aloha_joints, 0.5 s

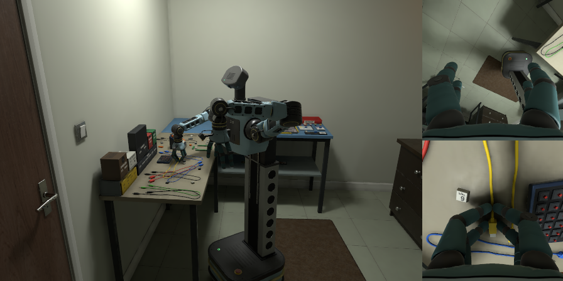R joints 107 121 -127 127 68 -78 53, 261 -464 815, -1 -1 -100, 74 -67 0, 0, tips 19 -8 129, 19 8 129, -19 13 131, -19 -13 131. L joints -5 120 21 103 123 -96 111, 409 370 1137, 0 0 -100, -1 -100 0, 112, tips 19 66 131, 19 -66 131, -19 -66 131, -19 66 131. Torso joints 675. Base. Camera 977 1369 1600, -44 -84 -31, -88 47 -1
[-0.091, 2.096, 0.373, 1.791, 2.143, -1.675, 1.940, 1.00, 0.019, 0.066, 0.131, 0.019, -0.066, 0.131, -0.019, -0.066, 0.131, -0.019, 0.066, 0.131, 1.873, 2.116, -2.214, 2.213, 1.192, -1.370, 0.919, 0.00, 0.019, -0.008, 0.129, 0.019, 0.008, 0.129, -0.019, 0.013, 0.131, -0.019, -0.013, 0.131, 0.675, 0.000, 0.000, 0.000]

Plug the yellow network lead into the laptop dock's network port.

[-0.089, 2.094, 0.372, 1.791, 2.142, -1.676, 1.940, 1.00, 0.019, 0.066, 0.131, 0.019, -0.066, 0.131, -0.019, -0.066, 0.131, -0.019, 0.066, 0.131, 1.878, 2.117, -2.128, 2.232, 1.250, -1.447, 0.876, 0.00, 0.019, 0.013, 0.116, 0.019, -0.022, 0.107, -0.019, -0.024, 0.105, -0.019, 0.024, 0.105, 0.675, 0.000, 0.000, 0.000]
